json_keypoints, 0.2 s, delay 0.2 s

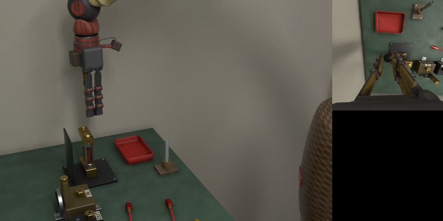R 778 -26 171, -1 0 -100, -66 75 1, 23. Camera 369 988 654, 18 -89 -42, -98 -20 1
{"arm": {"points": [779.7, -25.8, 291.3, 792.6, -41.9, 171.1, 764.0, -9.3, 171.5]}}

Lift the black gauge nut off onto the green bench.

{"arm": {"points": [776.1, -56.4, 271.2, 782.6, -73.3, 151.1, 766.5, -39.3, 151.3]}}
